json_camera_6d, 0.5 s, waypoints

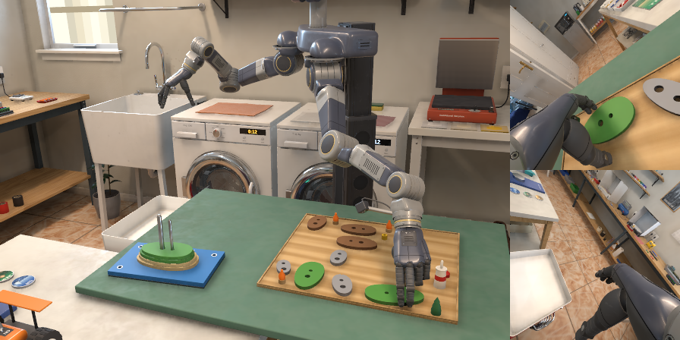R -300 -255 1921, 3 94 33, -98 10 -19, 96, tips 15 -12 123, 21 106 124, 4 106 125, -13 107 122, -28 104 102. L 337 271 1124, 8 96 27, 19 -28 94, 83, tips 15 3 124, 24 -96 125, 6 -95 125, -10 -40 66, -21 -39 60. Base. Camera 657, -3 -94 -33
{"right": {"position": [-0.300, -0.255, 1.921], "rotation": [0.213, 0.315, -0.925, -0.976, 0.101, -0.191], "gripper": 0.096, "thumb": [0.015, -0.012, 0.123], "index": [0.021, 0.106, 0.124], "middle": [0.004, 0.106, 0.125], "ring": [-0.013, 0.107, 0.122], "little": [-0.028, 0.104, 0.102]}, "left": {"position": [0.337, 0.271, 1.124], "rotation": [-0.978, 0.028, 0.208, 0.192, -0.278, 0.941], "gripper": 0.083, "thumb": [0.015, 0.003, 0.124], "index": [0.024, -0.096, 0.125], "middle": [0.006, -0.095, 0.125], "ring": [-0.010, -0.040, 0.066], "little": [-0.021, -0.039, 0.060]}, "base": [0.000, 0.000, 0.000]}

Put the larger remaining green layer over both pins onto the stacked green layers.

{"right": {"position": [-0.301, -0.255, 1.922], "rotation": [0.213, 0.313, -0.925, -0.976, 0.101, -0.191], "gripper": 0.096, "thumb": [0.015, -0.012, 0.123], "index": [0.021, 0.106, 0.124], "middle": [0.004, 0.106, 0.125], "ring": [-0.013, 0.107, 0.122], "little": [-0.028, 0.104, 0.102]}, "left": {"position": [0.336, 0.277, 1.127], "rotation": [-0.978, 0.027, 0.208, 0.190, -0.310, 0.932], "gripper": 0.082, "thumb": [0.015, 0.002, 0.125], "index": [0.024, -0.095, 0.125], "middle": [0.006, -0.094, 0.125], "ring": [-0.010, -0.040, 0.065], "little": [-0.021, -0.039, 0.060]}, "base": [0.000, 0.000, 0.000]}
